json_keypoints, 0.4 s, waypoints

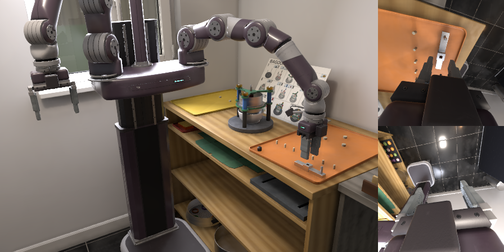R 274 -390 299, 0 0 -100, 0 -100 0, 94. L 554 363 71, -1 0 -100, 7 -100 0, 40. Base. Camera 1229 -448 572, -83 42 -36, 47 88 -5
{"right": {"points": [274.4, -390.0, 419.4, 274.2, -332.9, 299.5, 274.2, -446.9, 299.4]}, "left": {"points": [554.8, 363.7, 191.4, 556.2, 333.3, 71.5, 552.0, 393.2, 71.3]}, "base": [0.0, 0.0, 0.000]}

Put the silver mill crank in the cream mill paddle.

{"right": {"points": [274.1, -390.2, 419.4, 274.0, -333.0, 299.5, 274.0, -447.0, 299.3]}, "left": {"points": [553.9, 362.2, 147.0, 554.5, 333.1, 26.7, 550.8, 393.1, 27.2]}}
